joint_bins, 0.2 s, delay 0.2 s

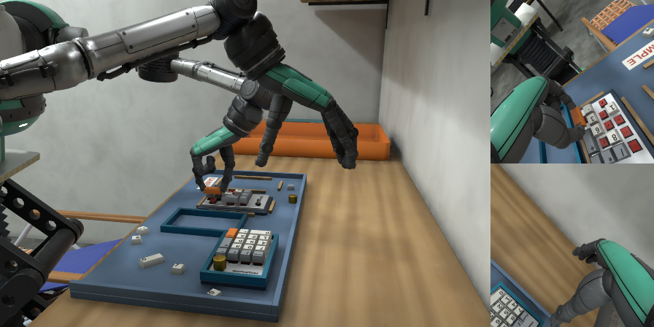R joints 79 54 -60 97 -122 77 -142, 606 -250 195, 0 0 -100, 100 0 0, 96, tips 15 -12 123, 21 106 124, 4 106 125, -13 107 122, -28 104 102. L joints 91 6 -97 57 112 -109 -140, 466 25 66, 0 0 -100, 97 -23 0, 17, tips 15 -24 124, 15 -67 125, 7 -45 63, -10 -42 56, -22 -41 51. Torso joints 236. Base. Camera 498 -825 347, 4 96 -27, 100 -5 -1

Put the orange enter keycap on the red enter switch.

128 128 128 128 128 128 128 255 128 128 128 128 128 128 128 128 128 128 128 128 128 128 128 127 127 128 127 127 129 127 6 128 128 128 128 128 128 128 128 128 128 128 128 128 128 128 128 128 128 128
